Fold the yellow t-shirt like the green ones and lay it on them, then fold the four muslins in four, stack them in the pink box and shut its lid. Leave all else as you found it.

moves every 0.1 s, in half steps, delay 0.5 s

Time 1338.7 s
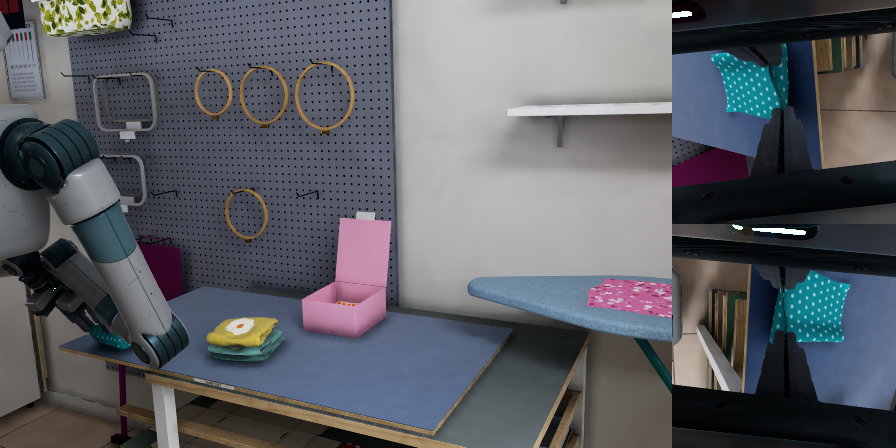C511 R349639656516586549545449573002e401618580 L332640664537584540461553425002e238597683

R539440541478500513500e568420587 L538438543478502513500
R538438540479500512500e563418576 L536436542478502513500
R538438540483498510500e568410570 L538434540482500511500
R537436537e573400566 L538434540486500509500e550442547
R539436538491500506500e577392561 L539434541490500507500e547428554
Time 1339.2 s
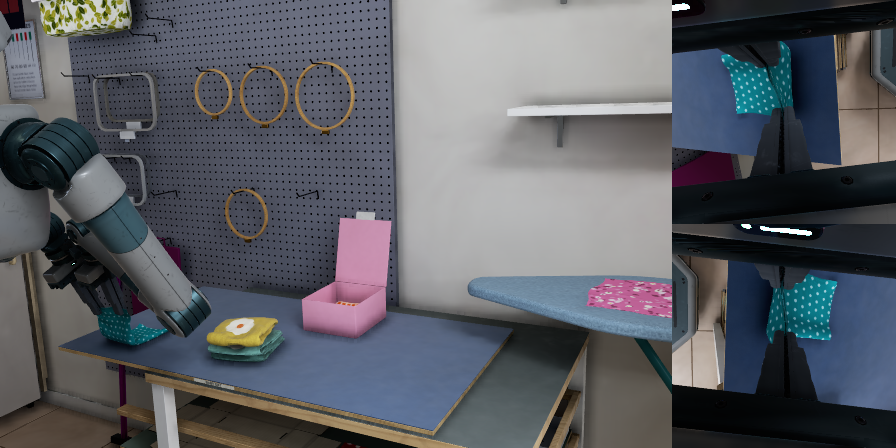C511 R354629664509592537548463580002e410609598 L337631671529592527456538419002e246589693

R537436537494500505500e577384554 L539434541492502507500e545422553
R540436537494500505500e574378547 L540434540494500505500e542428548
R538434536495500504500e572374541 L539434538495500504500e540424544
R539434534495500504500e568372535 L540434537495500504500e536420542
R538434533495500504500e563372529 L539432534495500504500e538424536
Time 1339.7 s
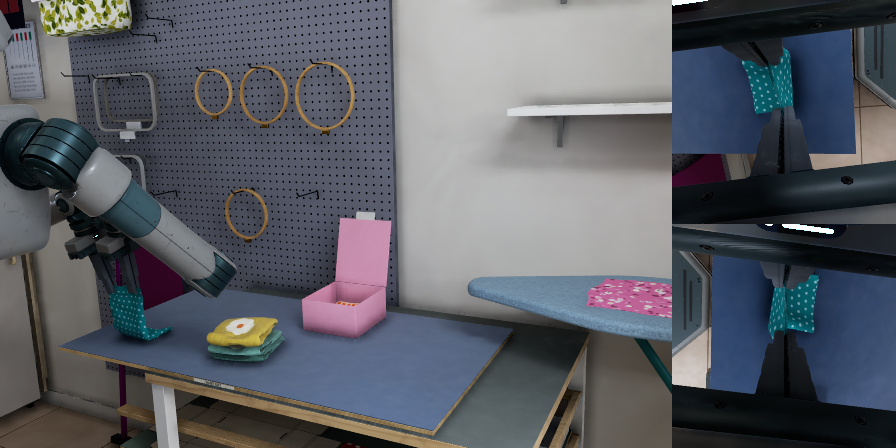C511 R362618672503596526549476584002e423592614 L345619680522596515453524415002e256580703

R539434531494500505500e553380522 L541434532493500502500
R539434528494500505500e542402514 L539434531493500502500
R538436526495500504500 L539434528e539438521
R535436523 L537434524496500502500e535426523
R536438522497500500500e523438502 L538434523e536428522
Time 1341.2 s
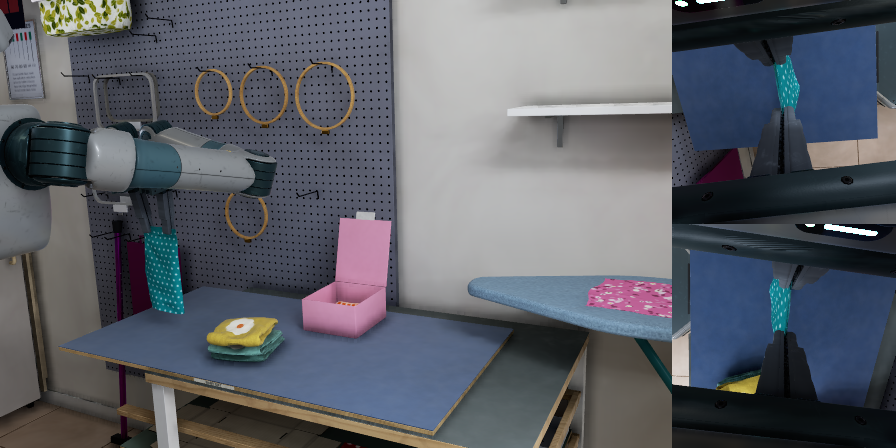C511 R383583689498598518550485585002e449538627 L367583698517598506452514414002e278542720

R528458503e517458487 L528456503
R523462502e517454487 L526460502e527468497
R522464501e515452486 L524464501e523460499
R514474501e510468490 L516474499e518472499
L508484499e511486498
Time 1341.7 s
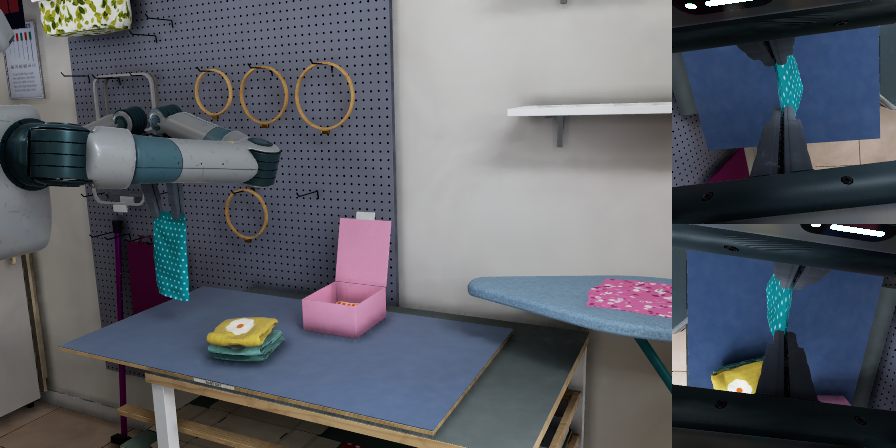C511 R390573691498598518550485585002e452532625 L374574700517598506452514414002e285531721

R501494498 Le503496500
hold
hold
hold
hold
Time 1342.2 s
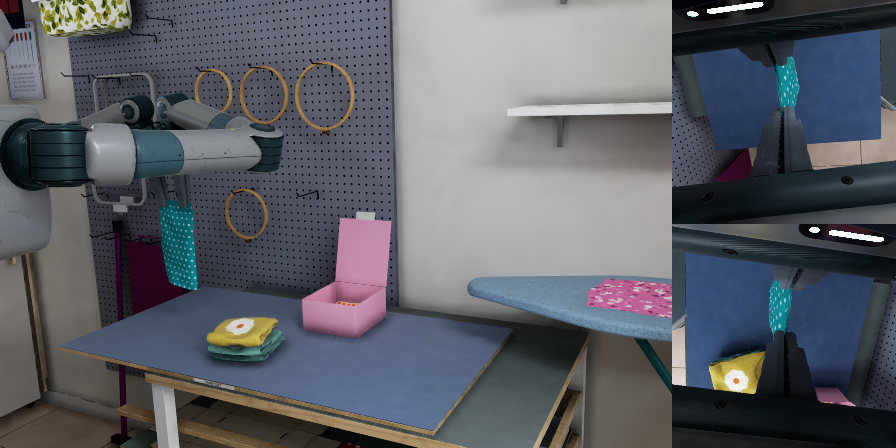C511 R394567692498598518550485585002e455524623 L379567701517598506452514414002e289525721

hold
L498498499
R497498498
hold
hold
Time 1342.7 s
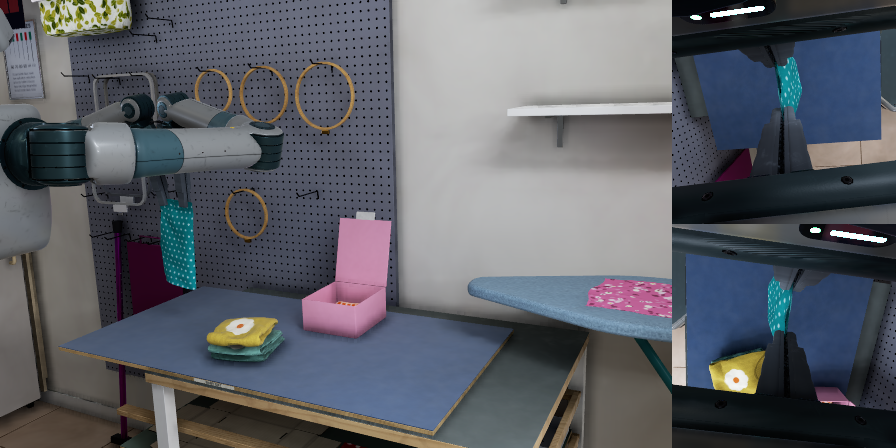C511 R395567692498598518550485585002e455523623 L379567701517598506452514414002e290524721

B500498500
B500491500
B500481500
B499470500
B499461500
B499452500
B500445500
B499439500
B499435500
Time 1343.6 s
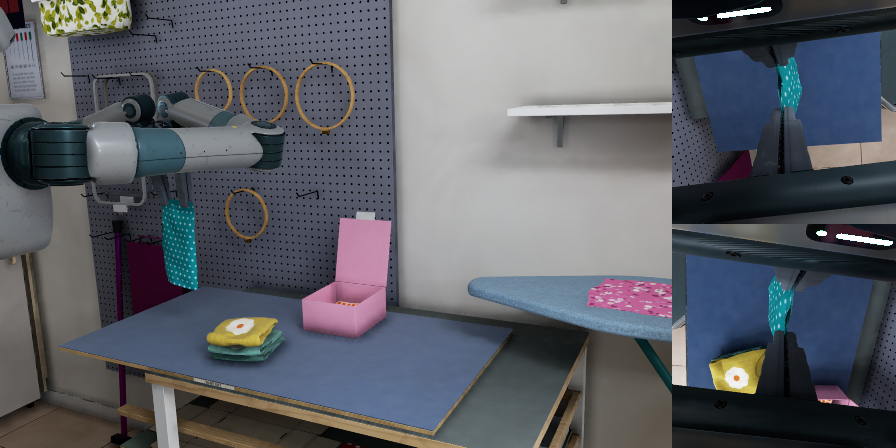C511 R396567691498598518550485585002e458523621 L381567700518598506452514414002e293524719

B499432500
B499431499
B499431499
B499432500
B499434500
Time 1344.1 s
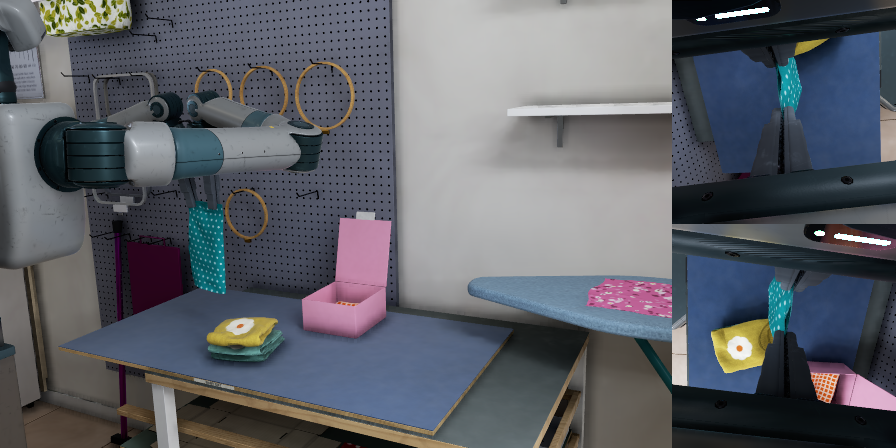C511 R420567677498598518550485585002e480523608 L404567686517598506452514414002e315524706

B499439500
B499445500
B499453500
B499461499
B500470500
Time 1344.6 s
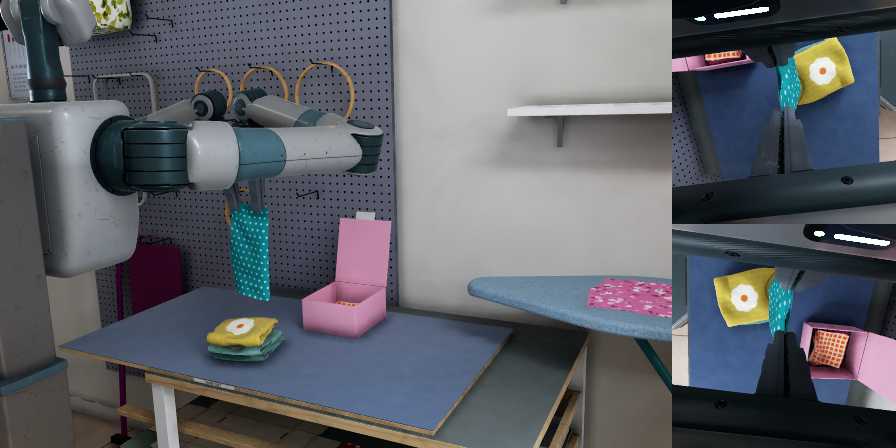C511 R451567658498598518550485585002e511523589 L436567667517598506452514414002e346524687

B500480500
B500491500
hold
hold
B500500500
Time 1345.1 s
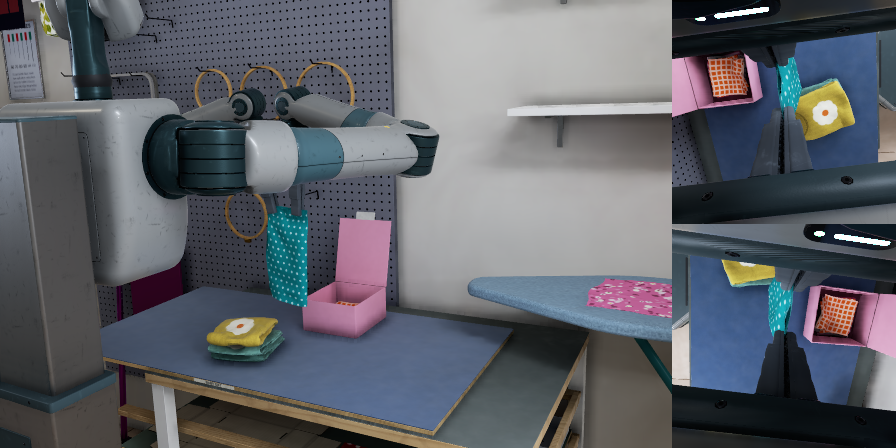C511 R475567643498598518550485585002e535523575 L460567652517598506451514414002e370524673

hold
R504498498
R505498504 L505498504
R505496514 L504498515
R508496523 L507498525
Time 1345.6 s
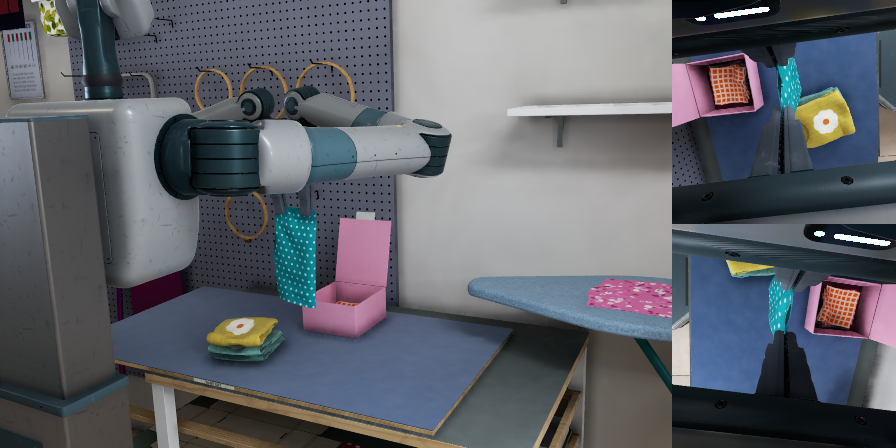C511 R479567641498598518550485585002e539523572 L464567650517598506452514414002e375524670

R510496530 L507498530
R512496534 L512498534
R514496538 L514498538
R516494539 L518498540
R518494543 L518498543
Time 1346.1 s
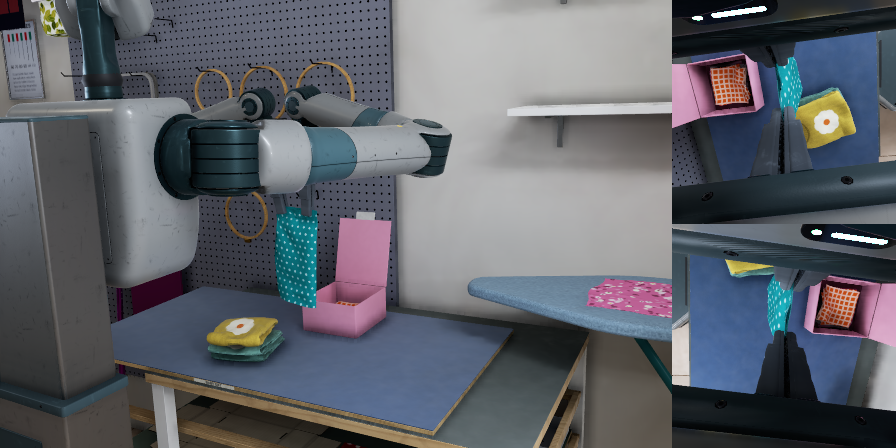C511 R480567641498598518550485585002e540523572 L465567651517598506451514414002e375524670

R520494544 L520498544
R521496545 L520498547
R523496547500498500500 L522498548
R524496548 L524498548
R526496546 L526498546
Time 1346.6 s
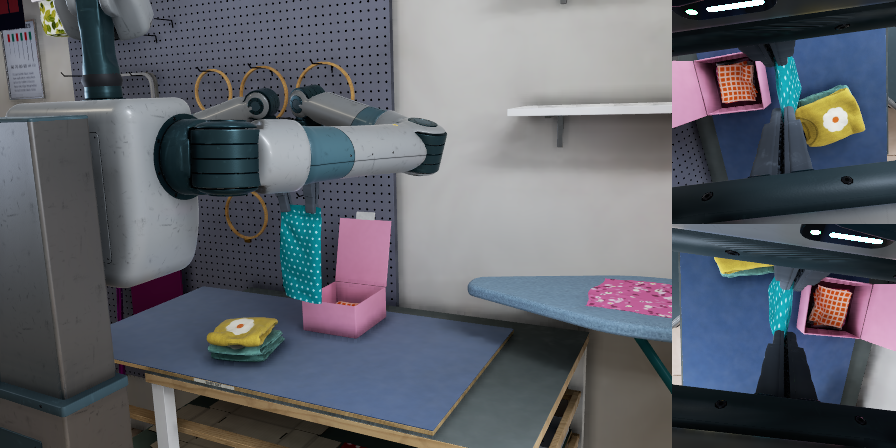C511 R483566648498598518550486585002e538522574 L467567658517598506451514414002e376524670

R527498547 L526498546
R528498546 L527498545
R528498546 L527498545
R527498545 L527498545
R526498542 L525498543
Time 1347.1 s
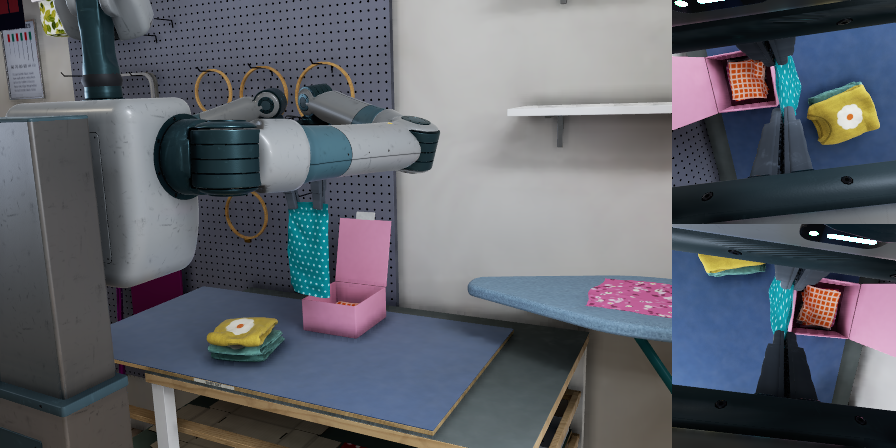C511 R487566658497598517550486586002e535521578 L471567667517598506451513414002e378523669

R525498541 L525500541
R522498538 L523500539
R521500535 L521500535
R521500533 L519498531
R519500529 L517498527
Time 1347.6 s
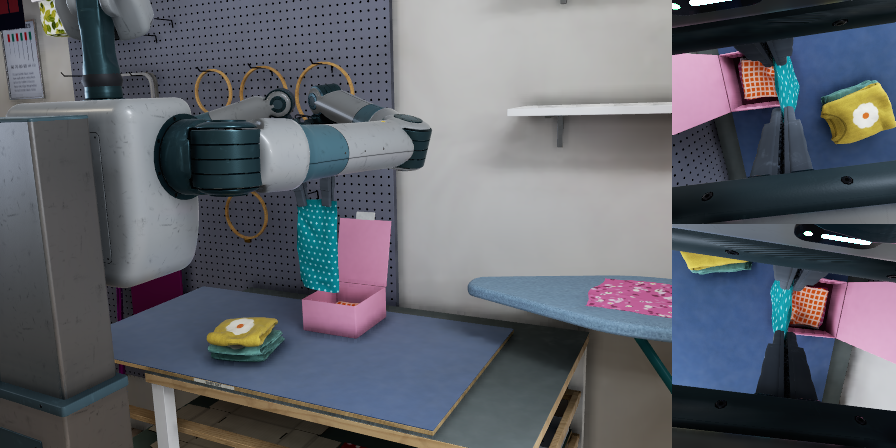C511 R492566667497598517550486586002e531520582 L477567676517598506451513414002e383522668

R515498523 L515498523
R511498516 L510498517
hold
L500498503
hold
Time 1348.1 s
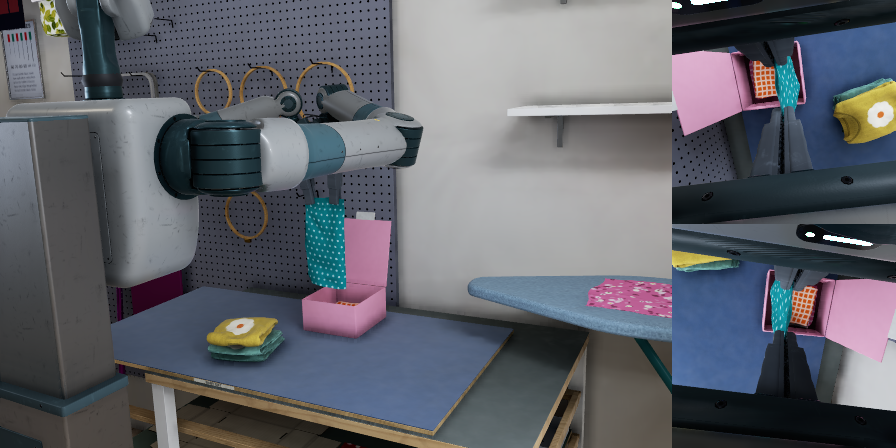C511 R497566675497598517550486586002e527519585 L481567684517598506451514414002e388521667

hold
hold
hold
L497498498
hold
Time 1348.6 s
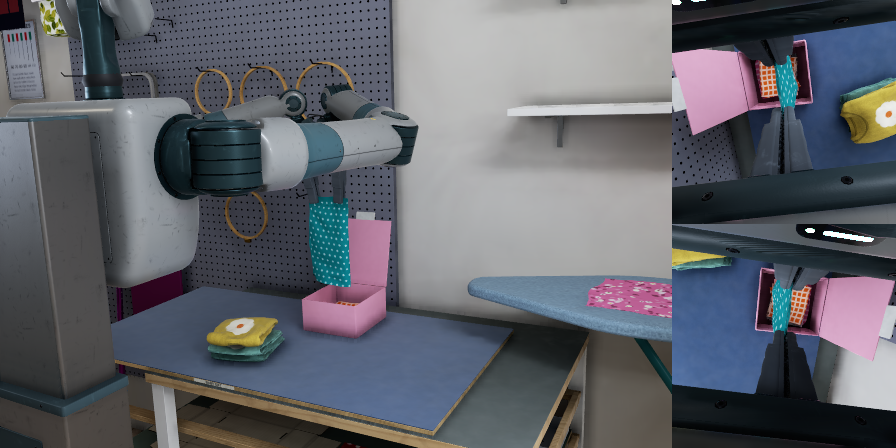C511 R499566678498598518550486586002e526519587 L483567687517598506451514414002e390520666

hold
hold
hold
hold
hold
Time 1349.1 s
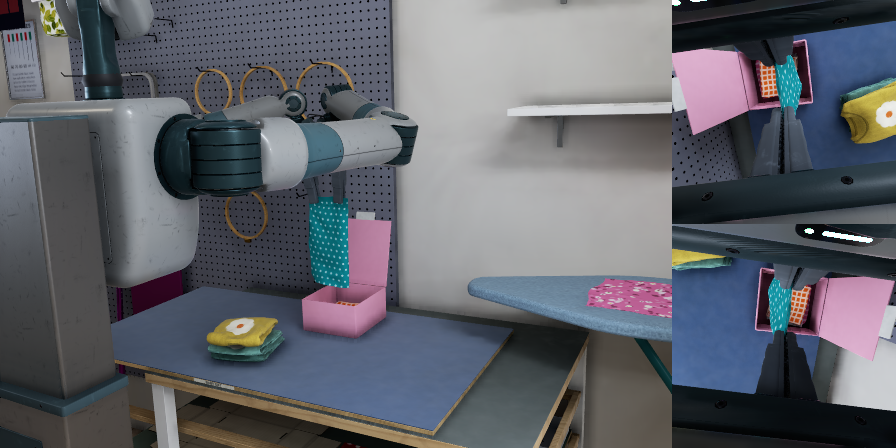C511 R499566678498598518550486586002e525519587 L483567688517598506451514414002e390520666

hold
hold
hold
R498508496e495504504 L500508497e508502499
R498522496e495520504 L500522497e510518497
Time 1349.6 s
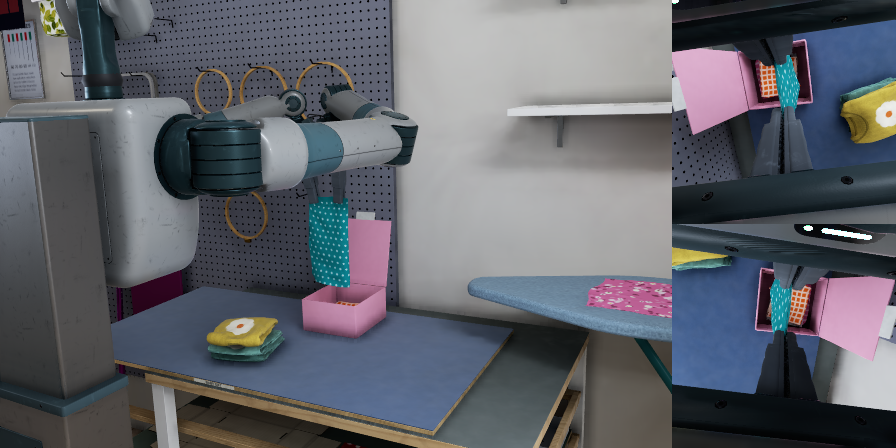C511 R499566678498598518550486586002e525519587 L483567687517598506451514414002e390520666

R500542497e495538504 L498542499e506536499
R498558499e495556504 L498558499e506556499
R498568499e495564504 L497566498e506566499
R498568499e495566506 L498568496e507570498
R500560497e494564505 L498560496e508564499
R500558497e494564505 L498560496e508562499
R500552497e494562505 L500552497e510560497
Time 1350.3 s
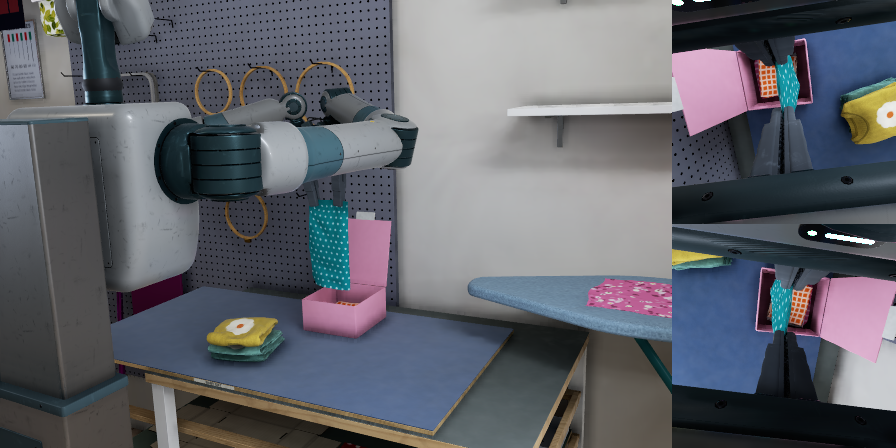C511 R499569678498598518550486586002e526521587 L483570687517598506451514414002e390522666

R500542497e494552505 L498542499e510552497
hold
hold
hold
hold
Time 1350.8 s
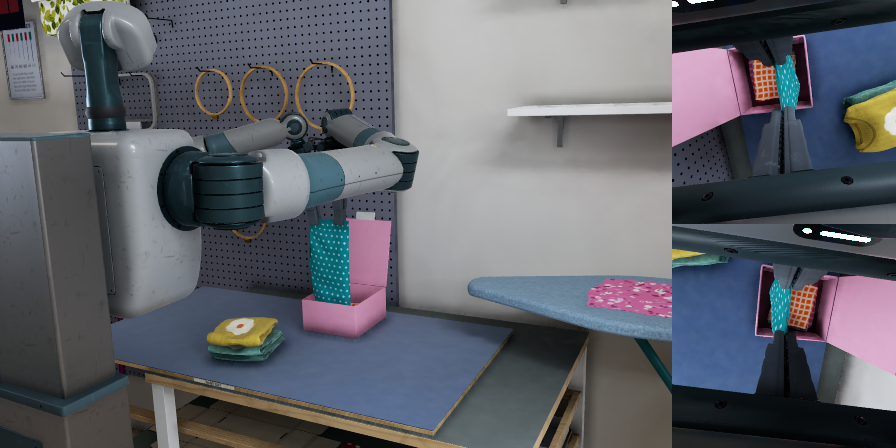C511 R499582678498598518550486586002e526533587 L483583687517598506451514414002e390534666

hold
hold
R500506497 L501506496
R502512494 L502510494
R503518492 L505518494
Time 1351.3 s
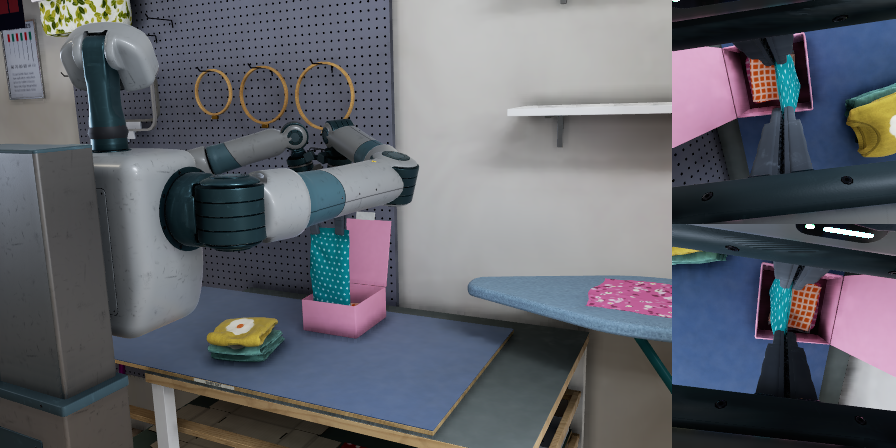C511 R499587678497598518550486586002e526539587 L483588688517598506451514414002e390541666

R505520494 L505520494499500502500
R505524494 L505524494
R504524495 L505524496
R506524502 L506526502
R508522509 L507524510
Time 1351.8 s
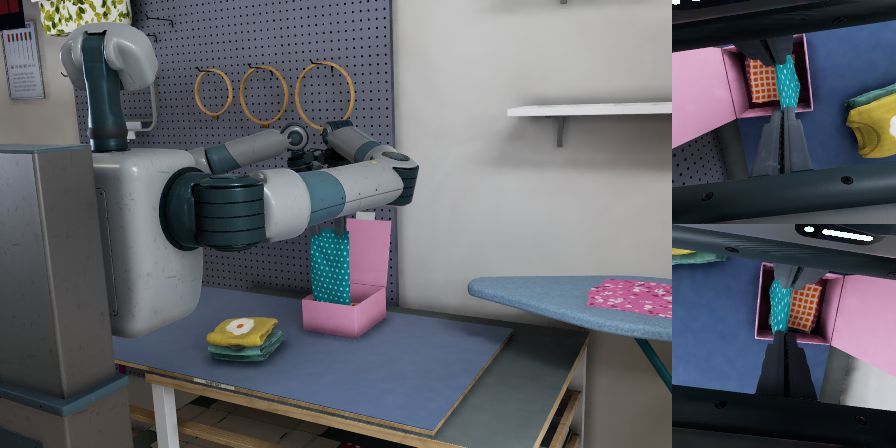C511 R499588678498598518550486586002e526540587 L483589687517598506451514414002e390541666

R511522516 L510522517503500500500
R513522522 L513520522
R515518526502502497500 L515518526504500498500
R517516527504502498500 L517516527504500498500
R517514527505502496500 L516514529505500496500
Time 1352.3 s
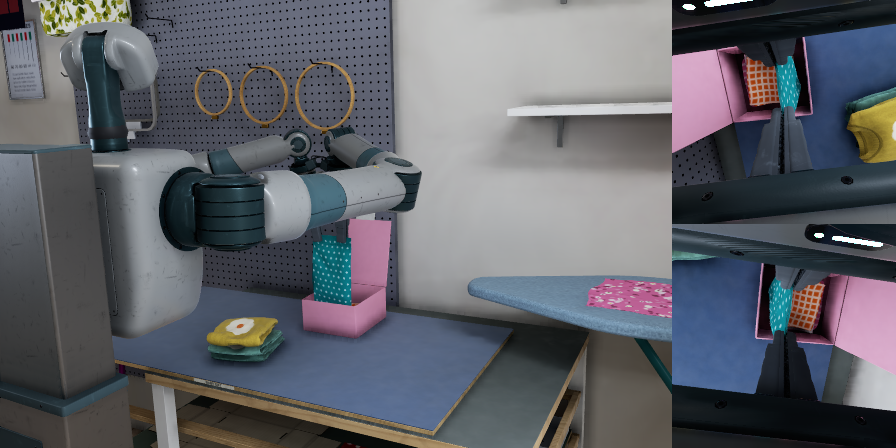C511 R500593678498598518550486586002e527543586 L485594687517598506451513414002e392544665

R517516527505500496500 L517514527507500498500
R515516526505500496500 L515516526507500498500
R515516526505500496500 L514516525505500496500
R515516523505500496500 L512518524505498496500
R513516522505500496500 L513516522505498496500
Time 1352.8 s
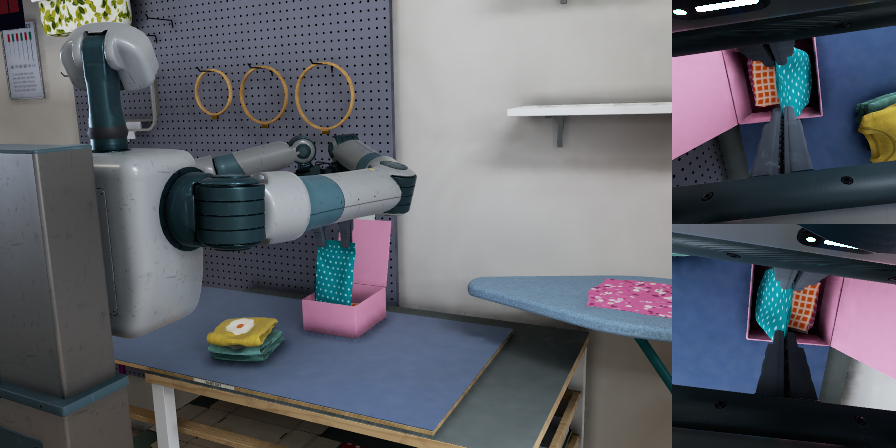C511 R503597682498598518550485585002e524544588 L487598691517598507451514414002e395545664

R511516518505500496500 L513516519505500496500
R511514518 L511514518505500496500
R509514514504500498500 L509514514
R508512513504500498500 L506512512504500498500
L504508508
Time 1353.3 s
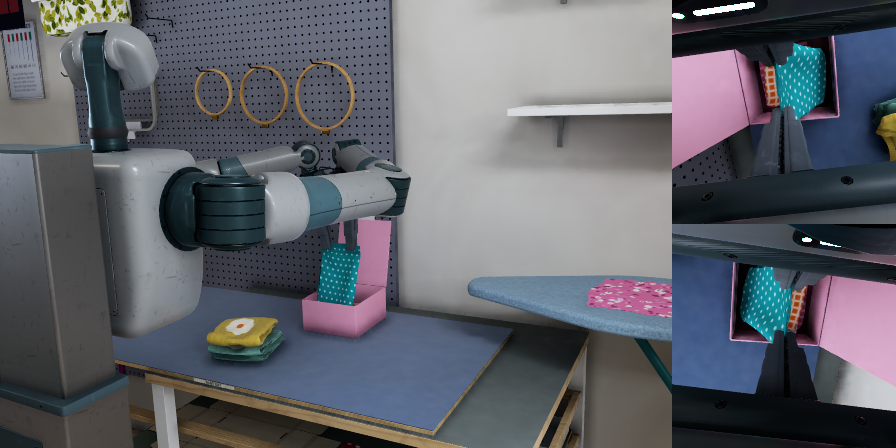C511 R506600687500598521550482585002e521546590 L490601696519598510452518414002e398546662

hold
hold
hold
R502498504503500500500 L502498504
R506498509 L504498511501500498500
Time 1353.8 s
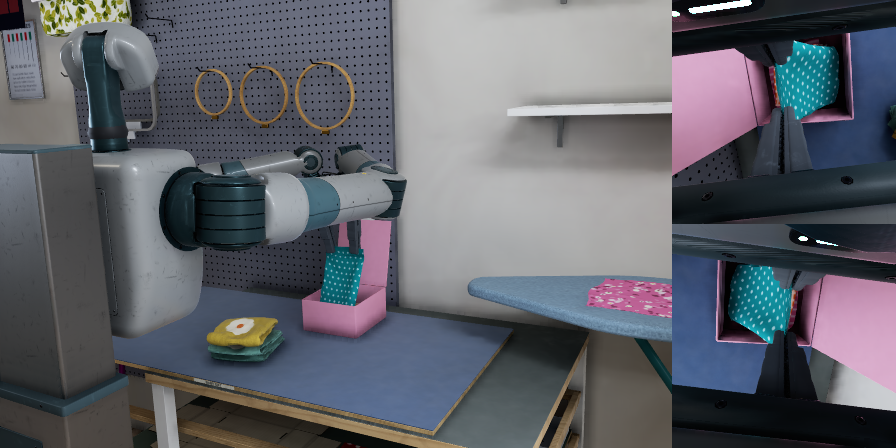C511 R509604692502597524550479584002e520547591 L493605701521597513452521415002e400548661

R510498517504500498500 L510498517504500498500
R513498522505502496500 L512498521505500496500
R515498526508502496500 L515498523508500496500
R517500527508502496500 L517498527508498496500
R517502527509500494500 L517500530508498496500
R519506529509500494500 L516504532508498496500
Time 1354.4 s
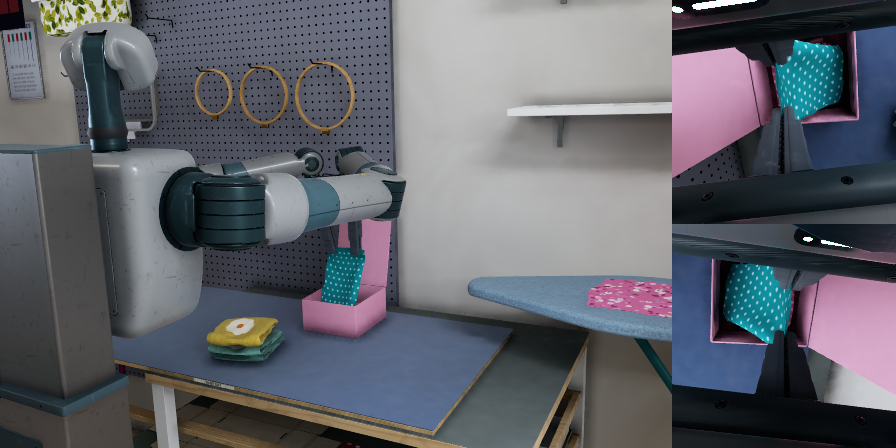C511 R510604693502597525549477584002e519547591 L494606702521597514452522415002e401548661

R519510529509500494500 L517508530506500495500
R520512530508500496500 L519512529508500493500
R517514527508500496500 L517516527509500494500
R515516526508500496500 L515518526509500494500
R513518522509502494500 L512518524508500496500
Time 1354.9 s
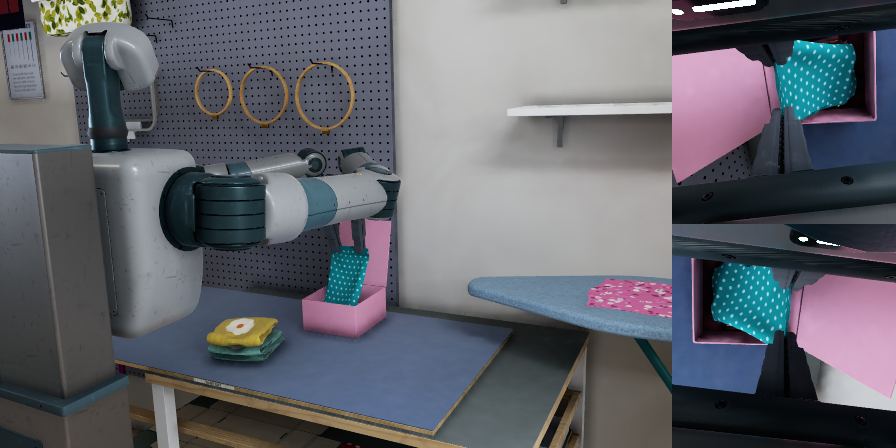C511 R513605698504596529550473582002e516547593 L497606707523596518453527416002e404548659

R513518519 L510518520508498496500
R510516517506500495500 L508516516508498496500
R508514513505500496500 L506516512
R502510507 L502510507504500498500
hold
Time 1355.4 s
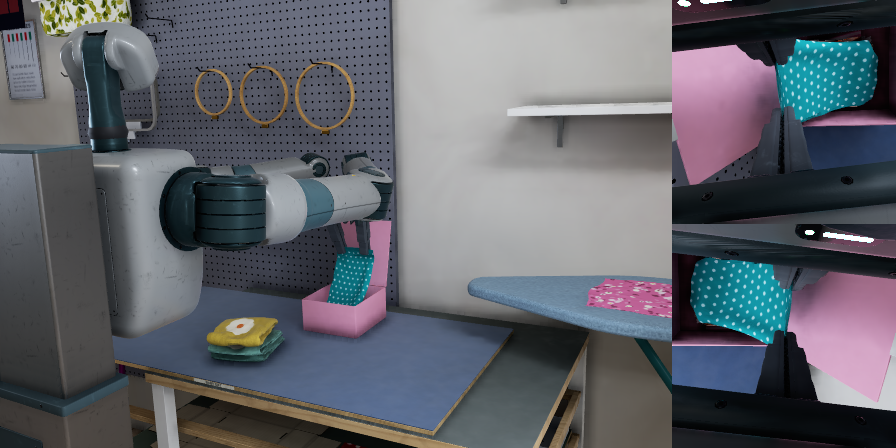C511 R516608704507594534549467581002e513549596 L501609713526594522454532417002e408549657

hold
hold
hold
hold
hold
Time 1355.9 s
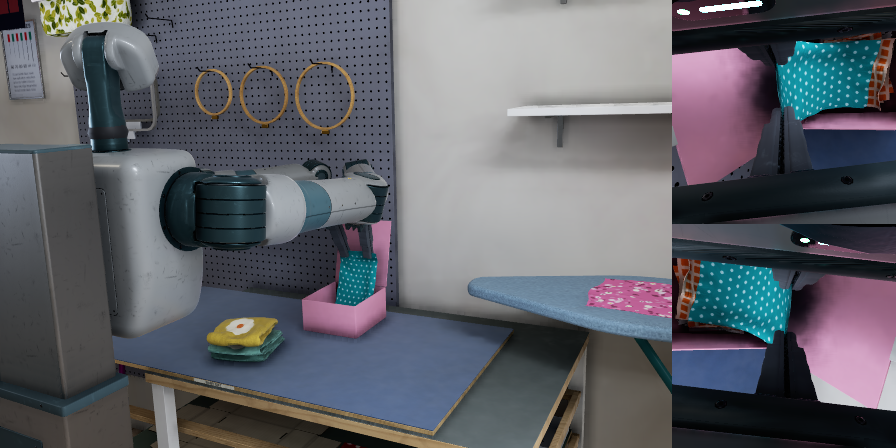C511 R518611708509592537548463579002e510550597 L503612717528592526456537418002e410551655

L496496495
R499496494
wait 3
R494492491 L494494491498500499500
R491488486499500502500 L489490484497500500500
R490482480496500502500 L487484478496500502500
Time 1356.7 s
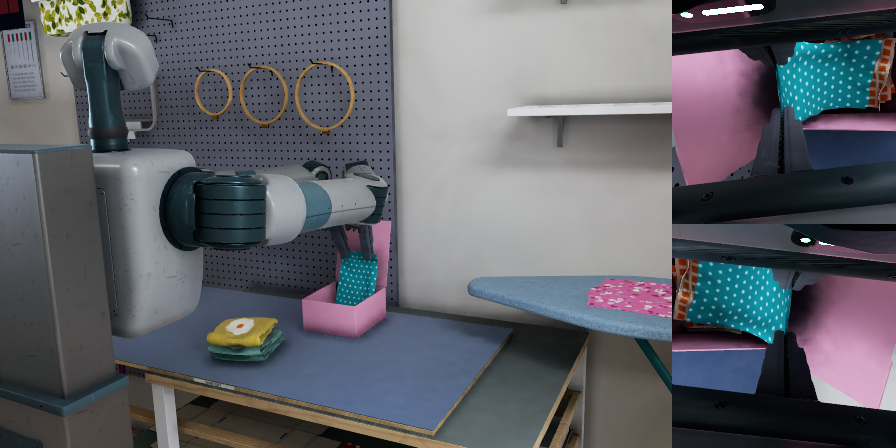C511 R519611708510592538548463579002e510551597 L503612717528592526456537418002e410551655

R488480476495498504500e503484500 L485482474495502504500e495486506
R486476472492498504500 L484478471492502504500e498482503
R484476468492498504500 L481478469492502504500
R482474467492500504500 L482478464491500506500
R480474466491500506500 L479476465491500506500
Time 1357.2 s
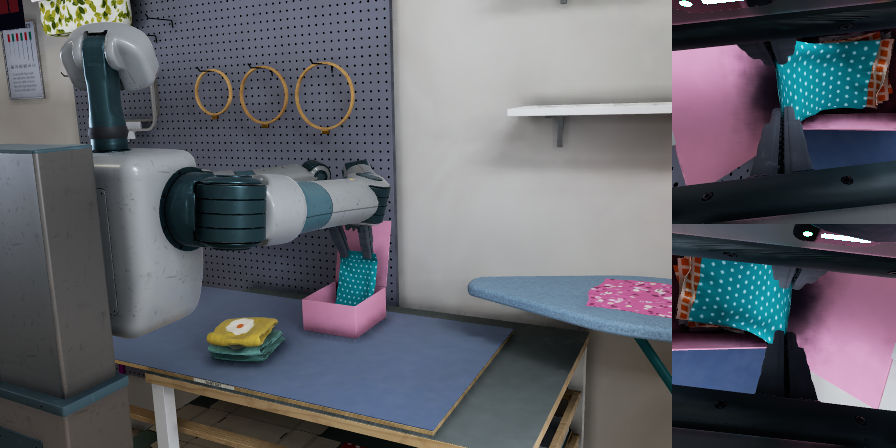C511 R518611707509592537548463579002e512551596 L502612716528592526456536418002e409551656

R479474465491500506500 L477474463491500506500
R479474465491500506500 L476474462492500504500
R477474463492498504500 L474474461492500504500
R477474461492498504500 L475476459492500504500
R475474459492500504500 L475476459492500504500
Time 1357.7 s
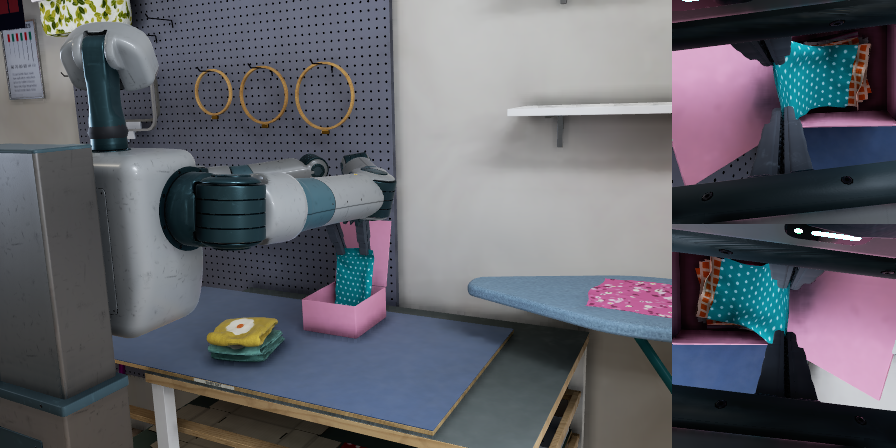C511 R516607702507594533549468581002e515548594 L500608711526594521454531417002e406548658

R477476461492500504500 L475478459492502504500
R477478461492500504500 L475478459492502504500
R477480461494500505500 L474480461494502505500
R477482461494500505500 L474482461494500505500
R478484462494500505500 L476486462494500505500
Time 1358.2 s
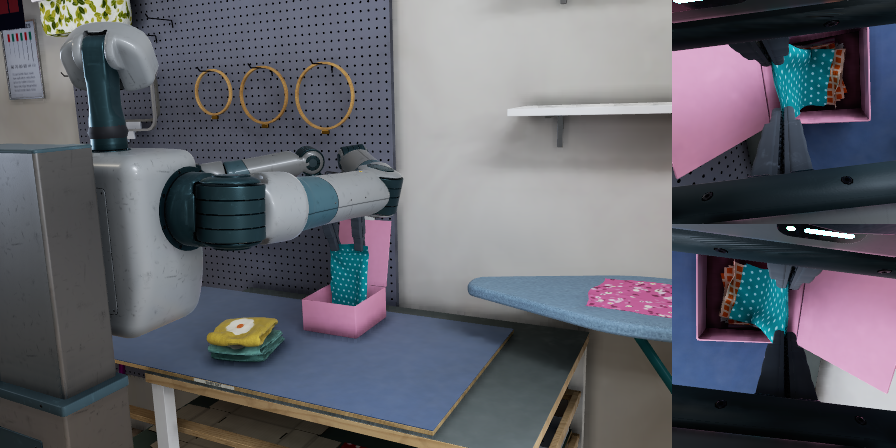C511 R512602696504596528549474583002e518546592 L495604704523596516454525415002e401547661

R479488465492498504500 L477490463494500505500
R481494469 L479494467494500505500
R481498471495500504500 L481500471495500504500
R486502475496500502500 L483502475496500502500
R490502480 L489502482
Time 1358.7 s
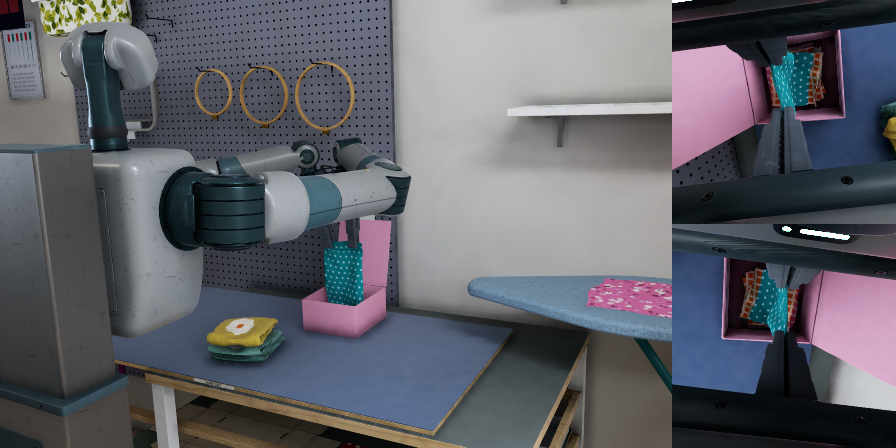C511 R507598689501597524550479584002e522545590 L491600697521597512452521415002e397546663

L492500487497500500500
L495500494
hold
hold
L498498499
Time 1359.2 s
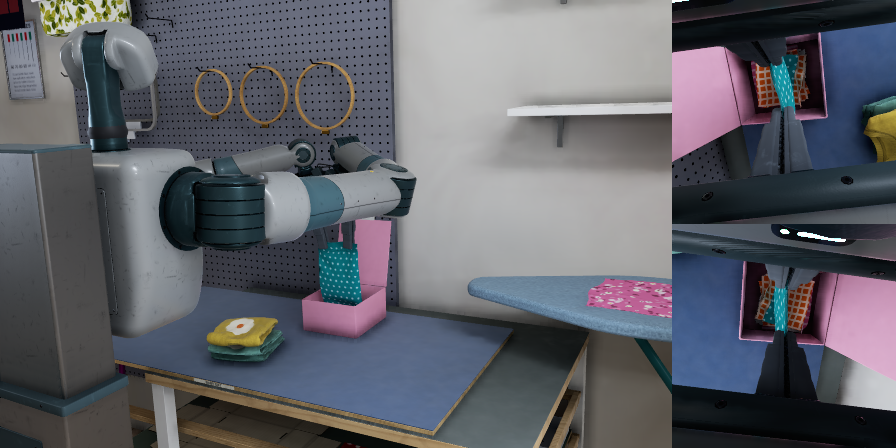C511 R504598683499598520550483585002e524545588 L488600691518598509452517414002e394547664

hold
hold
hold
R500492497 L498492499
R500488497499500502500 L498488496499500502500
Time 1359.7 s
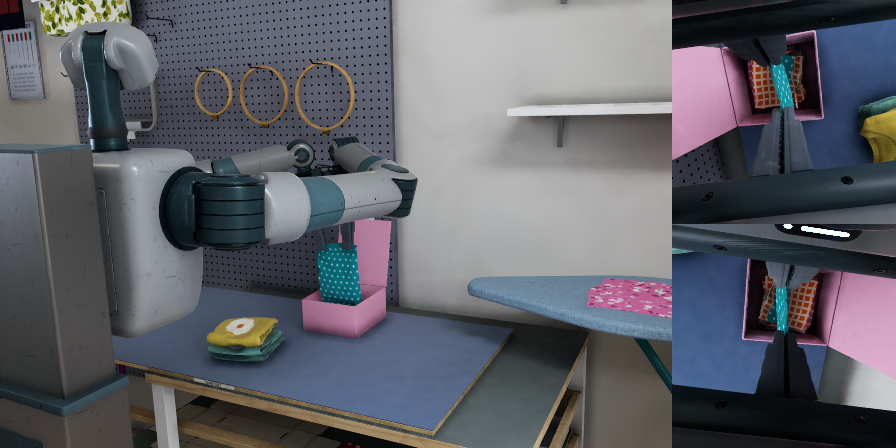C511 R504598682499598520550484585002e525546587 L487600690518598507452516414002e393547664

R500482497 L498484496
R498480496 L498482496
R496480495497500500500 L498482496499502502500
R496480495 L496482495
R496482492497500500500 L495484494500500503500
R493486490 L493486490500500503500
R492488484499500502500e502492501 L491488486
R490490480e508494493 L489490482
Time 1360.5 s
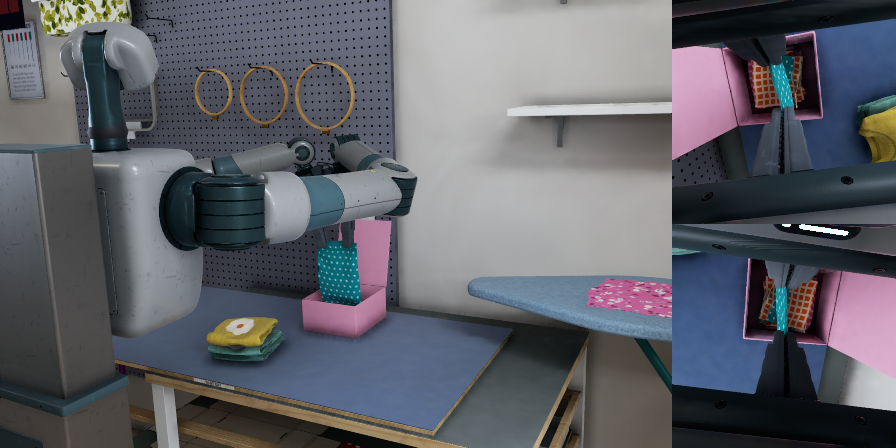C511 R504597682498598519550484585002e525545587 L487598690518598507452515414002e394546664

R488492479 L487494481
R488494479 L487496481
R487498481 L487498481
R490498483 L489500482
R492500484 L489500484
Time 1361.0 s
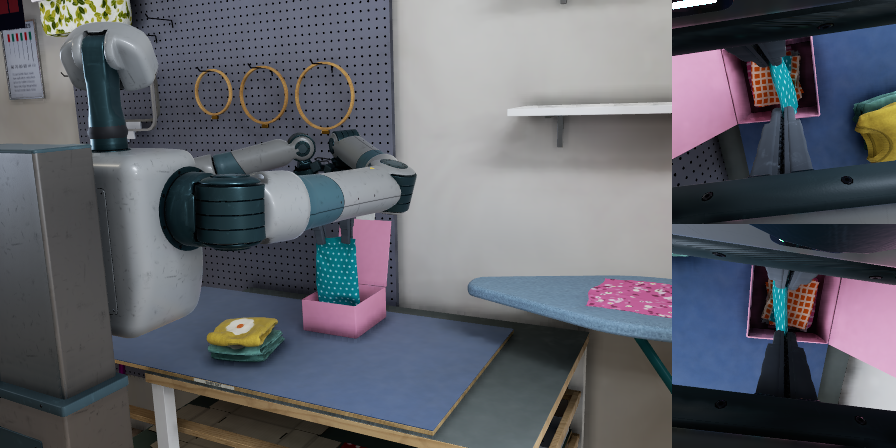C511 R503594681498598518550486585002e525543587 L487596689517598507451514414002e394545664

R492500487 L492500487
R493500490
L495498494
hold
hold
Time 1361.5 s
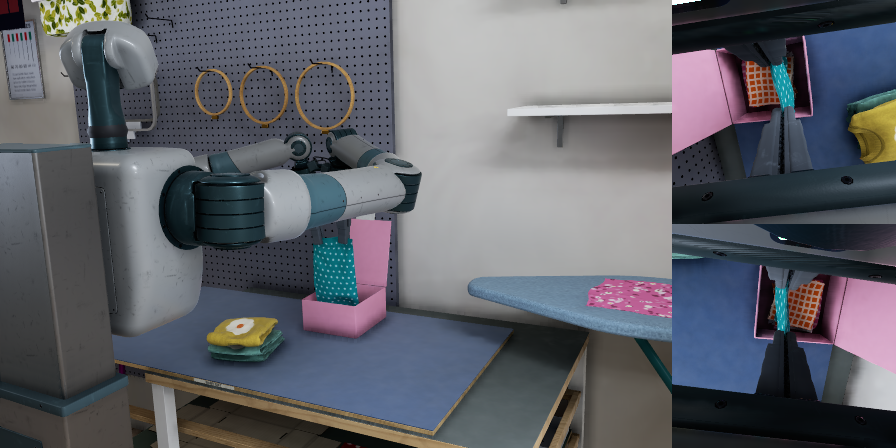C511 R501593678497598518550486585002e527543585 L485595686517598507451514414002e391545665

hold
hold
hold
L500498500
hold
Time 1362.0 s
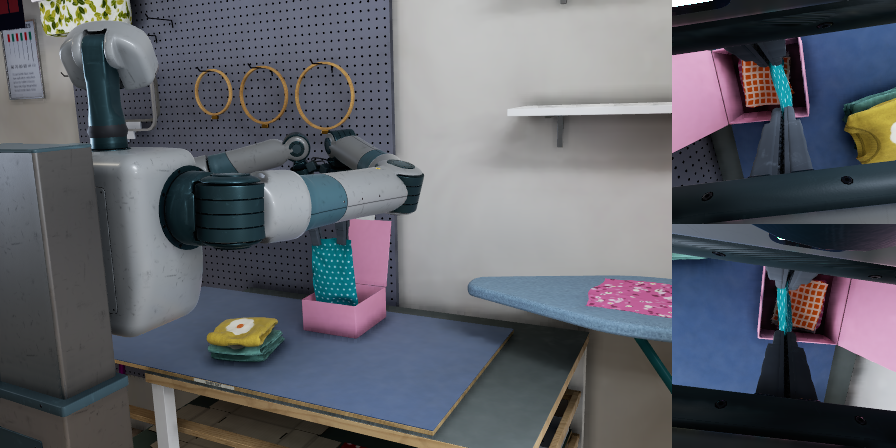C511 R500593676497598518550486585002e528543585 L484595684516598507451514414002e390546666

hold
hold
R498496499
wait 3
R500498497
hold
R502500501 L500500500
R504504505 L502504507
R506506512 L506508512498500499500
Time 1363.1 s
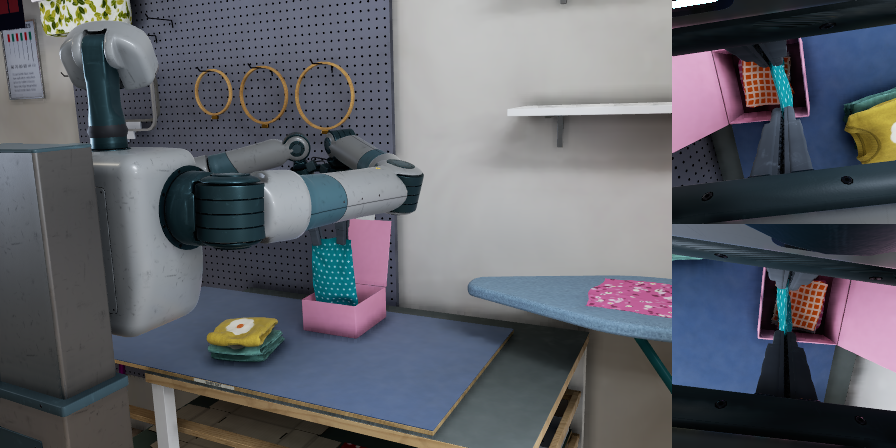C511 R500593676497598518550486586002e528543585 L484595685516598507451514414002e390546665

R510508517 L507510518
R512506521501500498500 L510510520
R517506525 L512506524
R517504527 L517504527503500500500
R519502531504500498500 L517502530
R521504533 L521504533504498498500
R521506533505500496500 L520508534505498496500
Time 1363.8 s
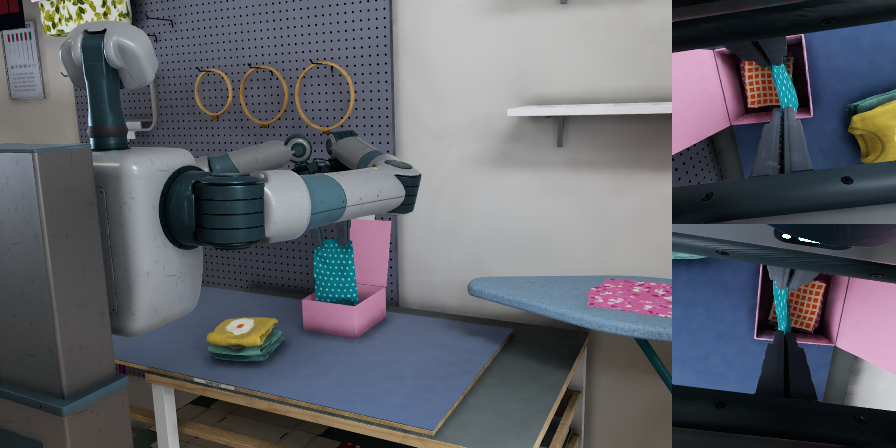C511 R501594679497598517550486586002e527544586 L485597687517598506451513414002e391546665

R521510533506500495500 L520512534506498495500
R520516534509500494500 L520516534508500496500
R521520533509502494500 L520520534508500496500e522504487
R521524533509502494500 L521522533509500494500e526506489
R521526533509502494500 L521524533509500494500e521506488
